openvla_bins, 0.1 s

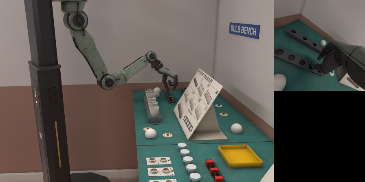R 234 -17 1886, 9 96 27, 99 -6 -11, 7, tips 20 37 149, 21 75 150, 8 53 90, -13 48 80. Base. Camera 593, -2 -96 -28

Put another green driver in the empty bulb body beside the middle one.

128 131 129 128 128 128 17 128 128 128 128 128 128 128 128 128 128 128 128 128 128 128
